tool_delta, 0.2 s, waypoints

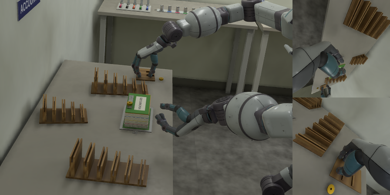R 65 875 2156, -2 100 -1, -100 -2 -8, 34, tips 21 31 154, 34 85 155, 9 85 154. L 123 758 1503, -77 -12 63, 18 -98 4, 22, tips 21 -37 153, 30 -80 155, 6 -79 155. Base. Camera 907, 4 42 91, 100 -8 0

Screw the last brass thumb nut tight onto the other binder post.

R501485484499500501499t500500500 L500501499500500500500t500500500i500500500 B500500500
